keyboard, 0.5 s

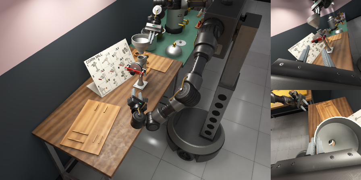R 96 761 1253, -28 71 -65, -92 1 40, 5. L 4 891 903, -3 0 100, 73 68 2, 42. Base. Camera 1155, 0 69 72, 100 1 0

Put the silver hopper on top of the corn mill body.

R> d1 f9 s18 x4
